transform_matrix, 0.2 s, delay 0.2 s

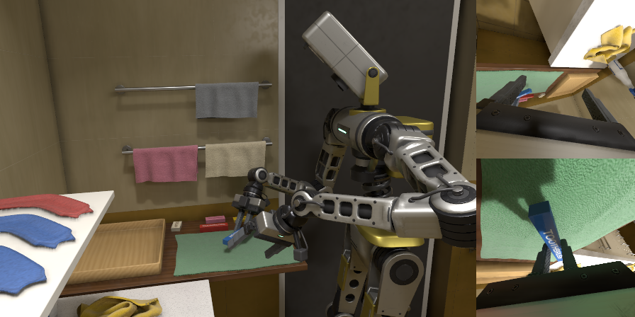R 434 -82 55, 34 47 -82, -81 59 0, 21. L 409 239 154, 61 -38 -70, 79 41 46, 110. Base. Camera 438 1022 571, 0 -97 -23, -100 1 -3
right matrix: -0.480 -0.808 0.341 0.434 -0.660 0.589 0.466 -0.082 -0.578 -0.001 -0.816 0.055; gripper: 0.021
left matrix: -0.112 0.788 0.606 0.409 0.832 0.407 -0.376 0.239 -0.543 0.462 -0.701 0.154; gripper: 0.110
base: 0.000 0.000 0.000

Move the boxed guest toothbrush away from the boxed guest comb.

right matrix: -0.290 -0.935 0.206 0.457 -0.764 0.355 0.539 -0.068 -0.577 -0.001 -0.817 0.056; gripper: 0.015
